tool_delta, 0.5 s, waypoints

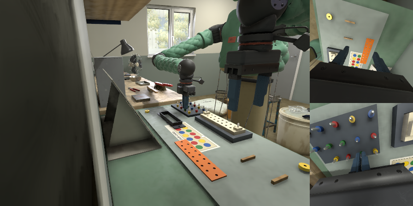R 158 283 829, 0 100 1, 36 1 -93, 5. L 216 121 366, 0 100 0, -93 0 -35, 72. Base. Camera 1193, -1 30 95, 100 3 0

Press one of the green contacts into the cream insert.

R500501462500500500495 B500500500
